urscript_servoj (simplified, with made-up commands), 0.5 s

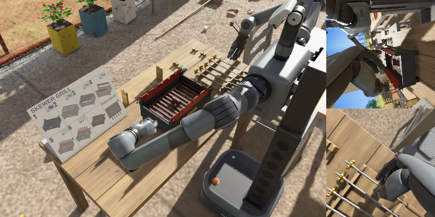R joints -2 113 -29 111 -64 46 -84, 417 -343 85, 12 73 -67, 3 -68 -74, 17, tips 17 30 124, 25 64 125, 6 63 125, -14 64 121. L joints 22 125 -75 83 8 100 -21, 359 523 261, 67 -48 -57, 56 83 -4, 34, tips 17 -22 123, 26 -72 125, 6 -72 125, -13 -40 66. Torso joints 611. Base. Camera -170 1041 1165, 43 -53 -73, -78 -62 -1
right: servoj([-0.0432, 1.9759, -0.5021, 1.9403, -1.1108, 0.8064, -1.4684])
right: rq_move(210)
right: set_thumb([0.017, 0.030, 0.124])
right: set_index([0.025, 0.064, 0.125])
right: set_middle([0.006, 0.063, 0.125])
right: set_ring([-0.014, 0.064, 0.121])
left: servoj([0.3808, 2.1785, -1.3022, 1.4412, 0.1429, 1.7496, -0.3723])
left: rq_move(164)
left: set_thumb([0.017, -0.022, 0.123])
left: set_index([0.026, -0.072, 0.125])
left: set_middle([0.006, -0.072, 0.125])
left: set_ring([-0.013, -0.040, 0.066])
set_torso([0.611])
set_base([0.000, 0.000, 0.0000])

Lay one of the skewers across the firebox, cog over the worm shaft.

right: servoj([-0.0899, 2.0335, -0.5938, 1.9649, -1.0441, 0.6613, -1.4743])
right: set_index([0.025, 0.065, 0.125])
left: rq_move(163)
left: set_thumb([0.017, -0.021, 0.123])
left: set_middle([0.006, -0.072, 0.124])
